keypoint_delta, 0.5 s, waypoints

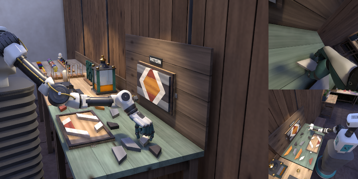R 46 593 1231, 1 100 -1, 90 -2 -44, 34, tips 15 13 124, 15 79 126, 6 43 74, -10 40 66, -21 39 59. Base. Camera 622, 0 27 96, 100 1 0

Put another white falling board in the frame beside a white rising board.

R500505501512500494491500505t500507500i500489500m500501499r500500500l501500499 B500500500
